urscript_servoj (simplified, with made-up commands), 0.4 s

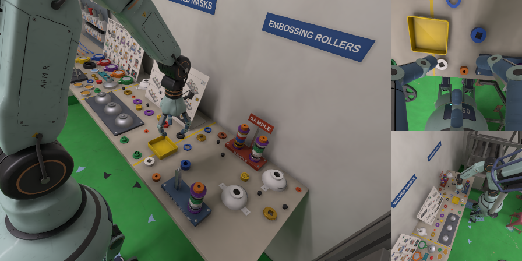R joints -7 11 121 -2 40 123, 385 47 191, 1 -1 -100, -41 -91 0, 63, tips 0 -40 146, 34 20 147, -34 20 146. Torso joints 288. Base. Camera 24 -400 678, 57 51 -65, 73 -67 11
servoj([-0.1262, 0.1925, 2.1144, -0.0359, 0.7020, 2.1454])
rq_move(141)
set_thumb([0.000, -0.040, 0.146])
set_index([0.034, 0.020, 0.147])
set_middle([-0.034, 0.020, 0.146])
set_torso([0.288])
set_base([0.000, 0.000, 0.0000])

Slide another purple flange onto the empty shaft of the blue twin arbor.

servoj([-0.3315, 0.3038, 1.9407, -0.0626, 0.7696, 1.8781])
rq_move(140)
set_index([0.035, 0.020, 0.147])
set_middle([-0.034, 0.021, 0.146])
